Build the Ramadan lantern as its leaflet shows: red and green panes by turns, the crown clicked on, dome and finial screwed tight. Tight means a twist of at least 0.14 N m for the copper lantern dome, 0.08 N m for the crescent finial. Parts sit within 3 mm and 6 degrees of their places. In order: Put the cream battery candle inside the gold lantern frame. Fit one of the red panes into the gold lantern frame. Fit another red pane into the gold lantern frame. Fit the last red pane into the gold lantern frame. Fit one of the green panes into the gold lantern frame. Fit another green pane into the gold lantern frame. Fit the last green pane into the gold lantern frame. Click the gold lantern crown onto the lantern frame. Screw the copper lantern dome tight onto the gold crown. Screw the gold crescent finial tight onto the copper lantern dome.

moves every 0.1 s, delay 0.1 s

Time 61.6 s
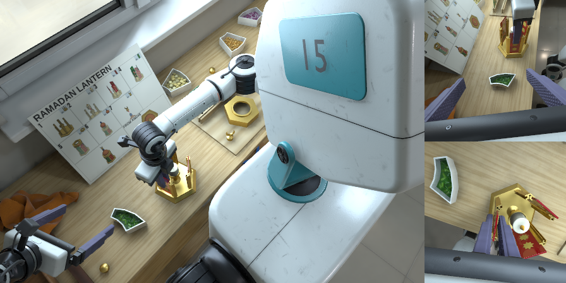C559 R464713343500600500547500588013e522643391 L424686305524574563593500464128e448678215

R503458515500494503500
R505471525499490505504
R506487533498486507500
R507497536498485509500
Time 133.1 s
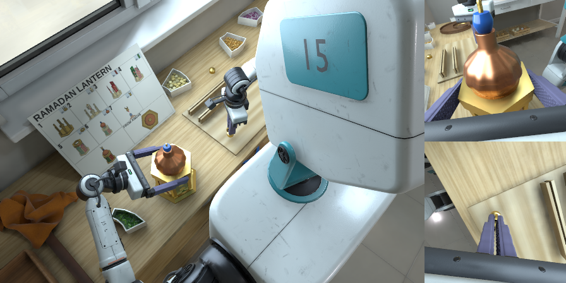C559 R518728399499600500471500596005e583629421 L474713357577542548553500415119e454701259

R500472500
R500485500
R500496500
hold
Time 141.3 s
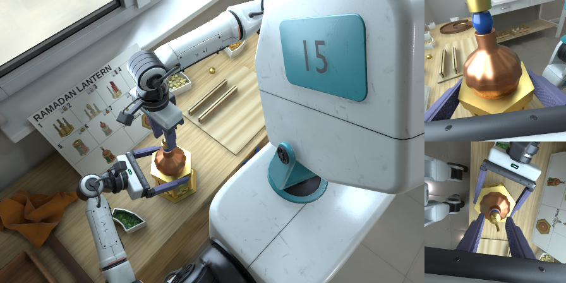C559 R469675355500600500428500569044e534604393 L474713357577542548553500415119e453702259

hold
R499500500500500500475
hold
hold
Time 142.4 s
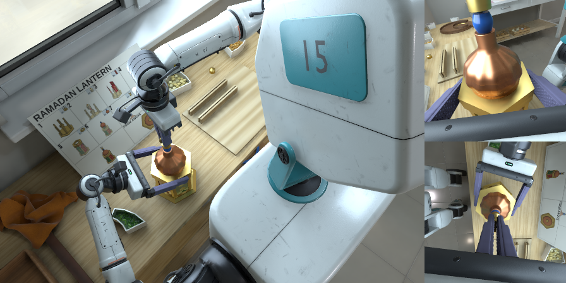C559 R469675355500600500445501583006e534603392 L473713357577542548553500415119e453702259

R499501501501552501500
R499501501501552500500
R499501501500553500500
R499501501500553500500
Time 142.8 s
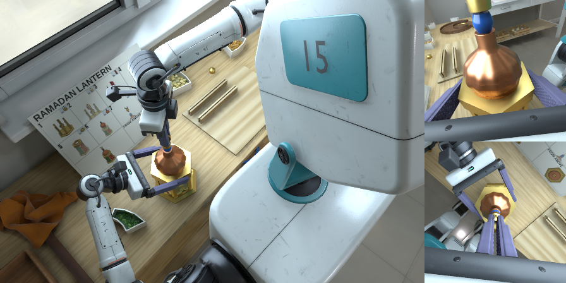C559 R469675355500600500520500598006e535597389 L473713357577542548553500415119e453702259

R499501501501552500500
R499501501501552500500e502484486
R499501502500553500500
R499501502500552500500
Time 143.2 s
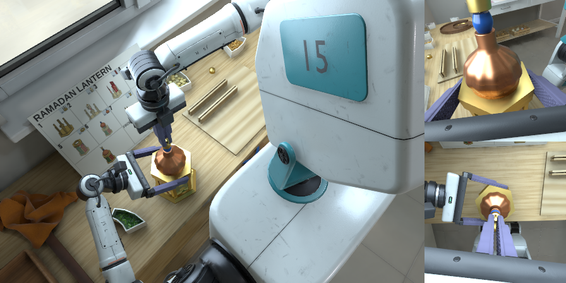C559 R469675355500600500584500554006e536592385 L473713357577542548553500415119e453702259

R499501502501552500500
R500501502501552500500
R500501502501552500500
R500501502500552499500e501486478
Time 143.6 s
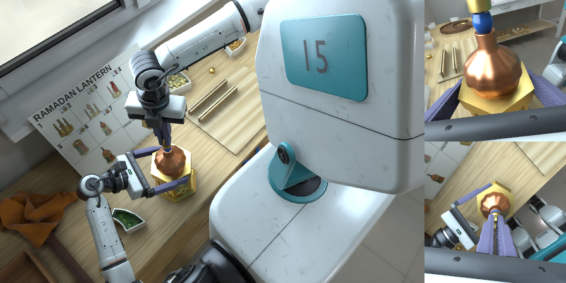C559 R469675355500600500598500479006e537586379 L473713357577542548553500415119e453701259

R500501502500549499538
R500501502501531500500
hold
hold
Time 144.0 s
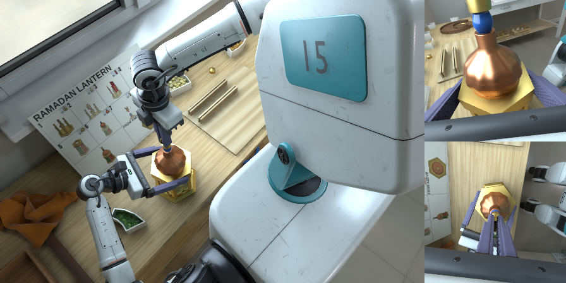C559 R469675355499600499571500429006e538581371 L473713357577542548553500415119e453702259

hold
hold
hold
hold
R500500499500496499500
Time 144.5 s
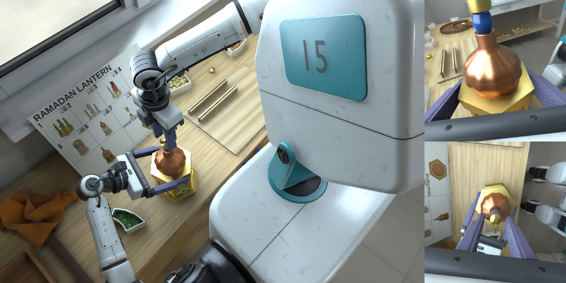C559 R469676355500600500571500430044e538581371 L473713357577542548553500415119e453702259

R500500499500478499500
R499501500500458500500
R500501501500448500500
R500500501500447500500
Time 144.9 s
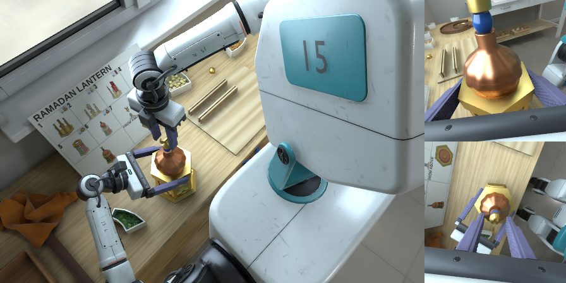C559 R469676355500600500590500456044e537583374 L473713357577542548553500415119e453702259

R499500500500447500500
R499501500500447500500
R500500500500447500500
R500500500500447500500
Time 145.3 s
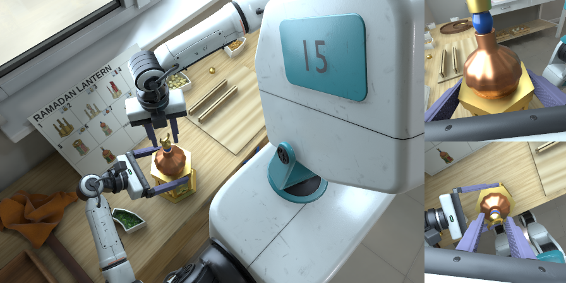C559 R469676355500600500594500535044e537589382 L473713357577542548553500415119e453702259

R499500501500446500500
R499501500500446500500
R500501500500447500500e498511509
R500501500500447500500
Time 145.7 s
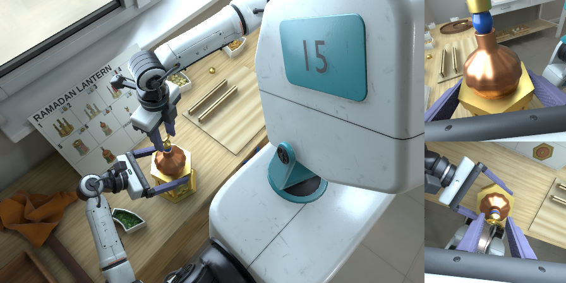C559 R469676355500600500539500592044e536596388 L473713357577542548553500415119e453702259

R500500500500447500500
R500500500500447500500
R500500500500447499500
R500501500500447499500
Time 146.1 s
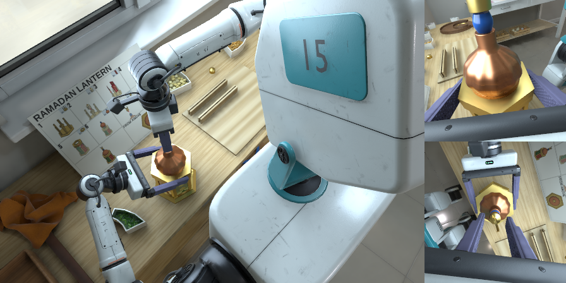C559 R469675355499600500460500592044e535601392 L473713357577542548553500415119e453701259

R499501500500446500500e498510504
R499500501500446500500
R500500500500447500500
R499500500500447500500
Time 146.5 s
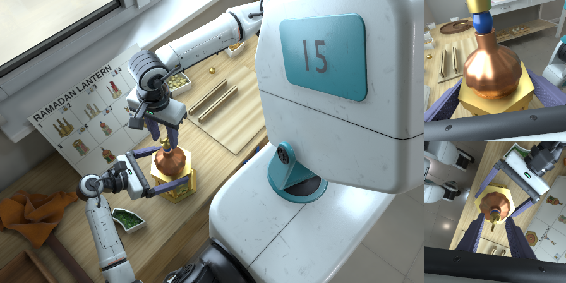C559 R469676355500600500406500534044e534607394 L473713357577542548553500415119e453702259

R500501500500447500500
R500501500500447500500
R500500501500446500500e498507502
R499500500500446499500
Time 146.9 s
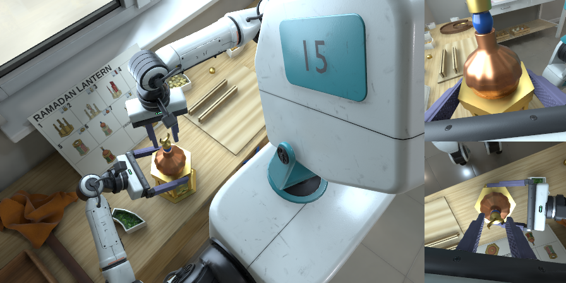C559 R469676355499600500410499456044e533612396 L473713357577542548553500415119e453702259

R499500500501447500500
R500501500500447500500
R500500501500447500500
R499501500500450500500
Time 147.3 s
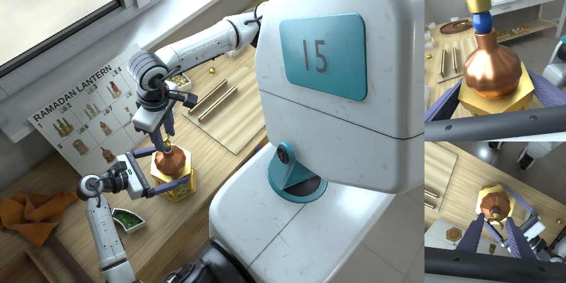C559 R469676355500600500470500405044e532615397 L473713357577542548553500415119e453701259

R499501500501469500500
R500500500500489500500
R500500500
R500500500500500500460
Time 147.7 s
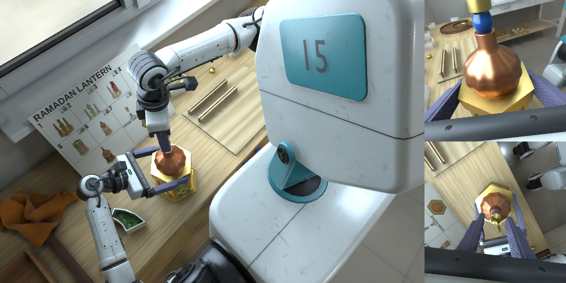C559 R469676355500600500518500402044e531618397 L473713357577542548553500415119e453701259

R499501500500501500460
R499500500500501500460
hold
R500500500500500500474
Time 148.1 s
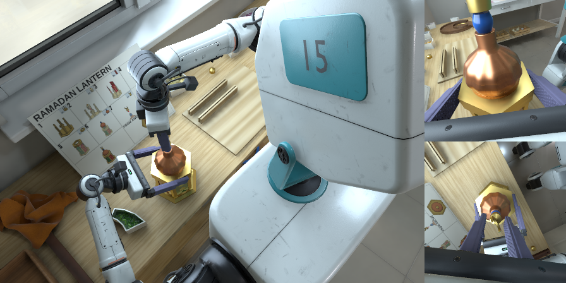C559 R469676355500600500517500402026e531618397 L473713357577542548553500415119e453701259

hold
hold
hold
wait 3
R500501501500522500500e500493498
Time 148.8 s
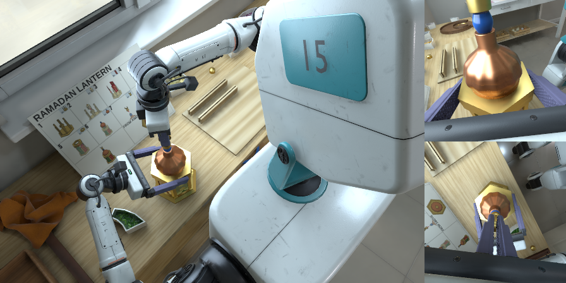C559 R469675355500600500517500402006e531618397 L473713357577542548553500415119e453701259

R500501501500545499500
R500501501500553499500
R500501501500553500500
R500501501500554500500
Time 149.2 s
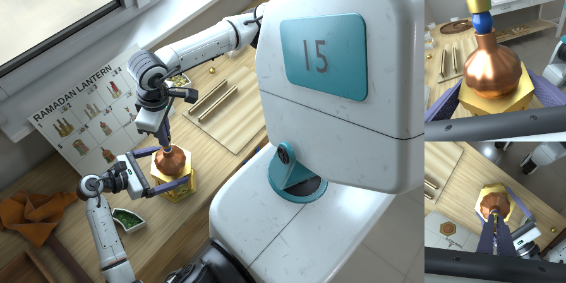C559 R469676355500600500465500406006e532615397 L473713357577542548553500415119e453701259

R500501501500554500500
R500501501500553499500e502488496
R500501501500553499500
R500501501500554500500
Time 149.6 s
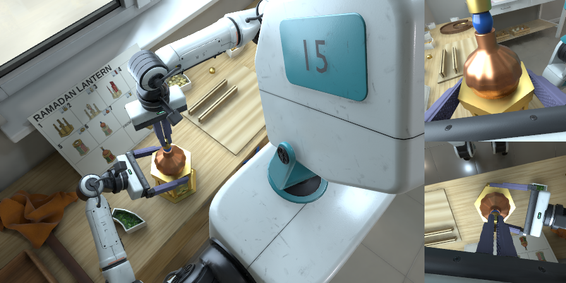C559 R469676355500600500408500460006e533611396 L473713357577542548553500415119e453701259

R500501501501554500500
R500501501500553500500
R499501501500553500500
R499501501500554500500e502486493
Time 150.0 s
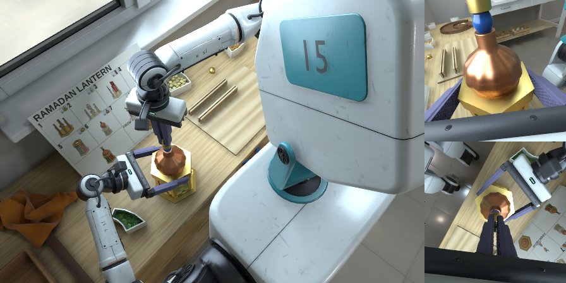C559 R469676355500600499412500548006e534606394 L473713357577542548553500415119e453702259

R499501501501554500500
R499501501501553500500
R499501501500553500500
R499501501500554500500
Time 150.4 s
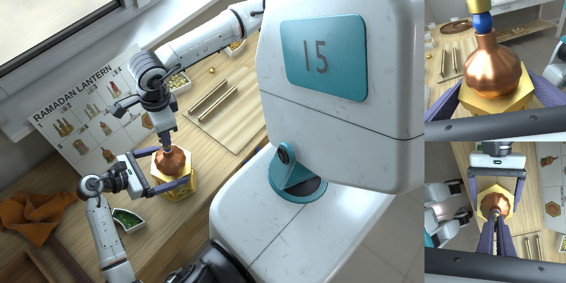C559 R469676355500600500475500597006e535600391 L473713357577542548553500415119e453702259

R499501501500554500500
R499501501501553500500e502484488
R499501501501553500500
R499501501500553500500
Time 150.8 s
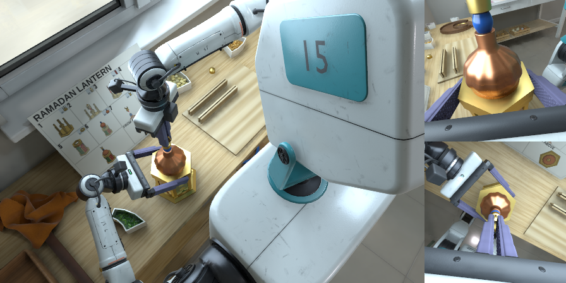C559 R469676355500600500544500590006e536596388 L473713357577542548553500415119e453702259

R500501501500553500500
R500501501500554500500
R500501501501554499500
R500501501501553499500e500485481
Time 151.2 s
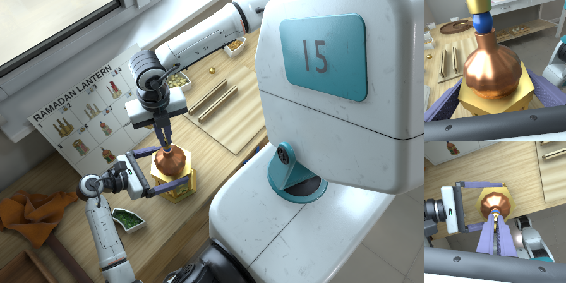C559 R469676355500600499595501530006e537590383 L473713357577542548553500415119e453702259

R500501501500553500500
R500501501500553500500
R500501501501550499538
R500501501501531499500
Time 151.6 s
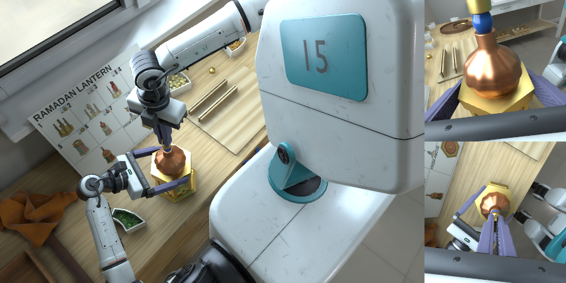C559 R469676355500600499588500452006e538584376 L473713357577542548553500415119e453701259

hold
R500501501500501500500
hold
hold
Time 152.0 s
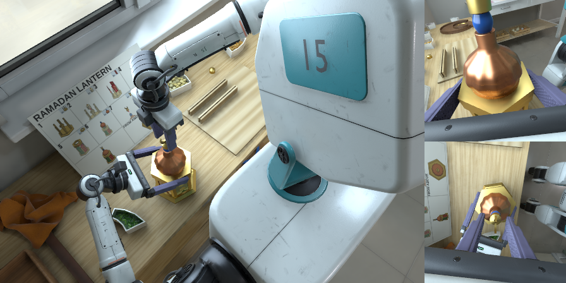C559 R469676355500600500571500429044e538582373 L473713357577542548553500415119e454701259

hold
hold
R499500499500478500500
R499500499500455500500
R499501501500447500500
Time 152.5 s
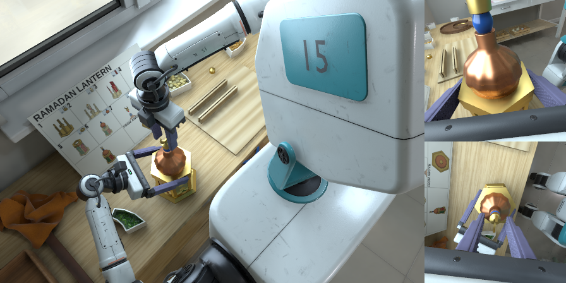C559 R469676355500600500585500448044e537583374 L473713357577542548553500415119e453701259

R500501501500447500500
R500500500500447500500
R499500500500447500500e499512512
R499501500500446500500
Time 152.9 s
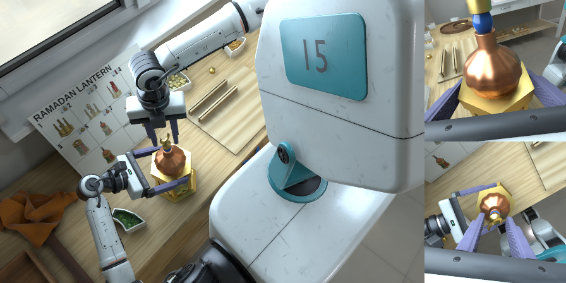C559 R469676355500600500594500535044e537590383 L473713357577542548553500415119e453702259

R500500500500446500500
R500500500500447500500
R500501500500447500500
R500501501500447500500
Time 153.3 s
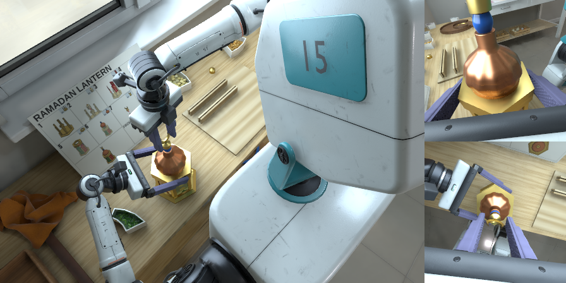C559 R469676355500600500548500588044e536595387 L473713357577542548553500415119e453702259

R499500500500447500500e498511508
R499500500500447500500
R500501500500447500500
R500501500500446500500
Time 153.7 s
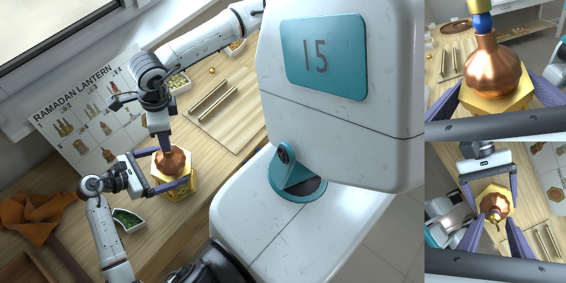C559 R469676355500600500470500595044e535601391 L473713357577542548553500415119e453701259

R499500500500446500500
R500500500500447500500e498510504
R500500500500447500500
R500500500500447500500
